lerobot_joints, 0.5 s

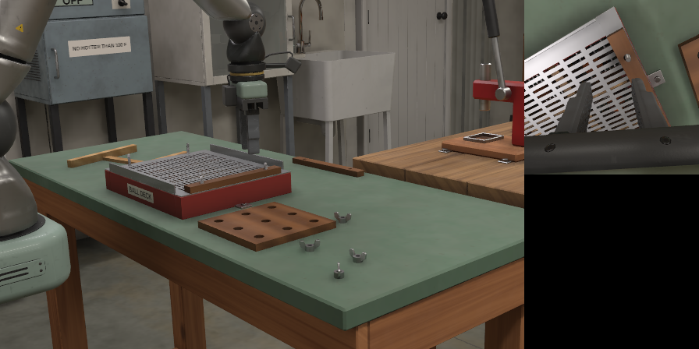R joints 16 23 12 109 -6 49 23, 512 -49 98, 0 0 -100, -40 -92 1, 40. Torso joints 505. Base. Camera -276 -1129 369, 58 78 -24, 79 -61 -5
{"j1.pos": 15.5, "j2.pos": 23.0, "j3.pos": 11.9, "j4.pos": 109.0, "j5.pos": -6.4, "j6.pos": 48.9, "j7.pos": 23.1, "grip.pos": 36, "t1.pos": 505.2, "forward.pos": 0.0, "left.pos": 0.0, "turn_left.pos": 0.0}

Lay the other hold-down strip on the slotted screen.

{"j1.pos": 3.4, "j2.pos": 37.9, "j3.pos": 3.8, "j4.pos": 82.9, "j5.pos": -2.8, "j6.pos": 59.4, "j7.pos": 57.8, "grip.pos": 36, "t1.pos": 505.2, "forward.pos": 0.0, "left.pos": 0.0, "turn_left.pos": 0.0}
